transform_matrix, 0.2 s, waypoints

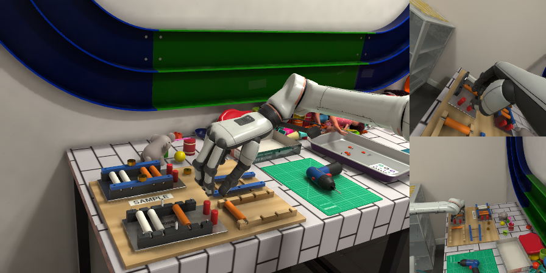R 568 169 106, 10 29 -95, 20 93 30, 20, tips 21 46 177, 34 87 178, 9 87 178, -14 55 91, -31 57 83. Camera -23 685 539, 73 -58 -37, -60 -80 7
matrix: -0.975 0.198 0.096 0.568 0.218 0.932 0.289 0.169 -0.032 0.303 -0.953 0.106; gripper: 0.020; thumb: 0.021 0.046 0.177; index: 0.034 0.087 0.178; middle: 0.009 0.087 0.178; ring: -0.014 0.055 0.091; little: -0.031 0.057 0.083

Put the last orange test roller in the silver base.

matrix: -0.980 0.193 0.048 0.558 0.198 0.959 0.200 0.126 -0.007 0.206 -0.979 0.093; thumb: 0.021 0.045 0.177; middle: 0.009 0.086 0.178; ring: -0.014 0.056 0.093; little: -0.030 0.056 0.084
